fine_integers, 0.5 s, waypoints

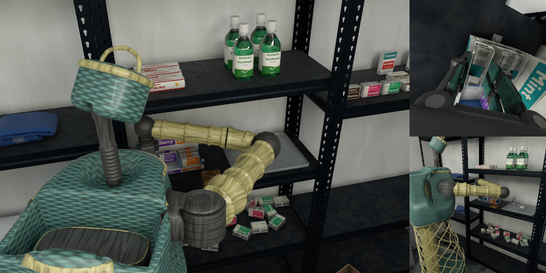R 640 100 68, 26 11 -96, 90 35 28, 32. Base. Camera -702 -350 1046, 85 12 -52, 13 -99 -3
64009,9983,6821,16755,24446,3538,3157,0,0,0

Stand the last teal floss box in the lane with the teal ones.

64009,9962,6598,16751,24422,3562,4654,0,0,2
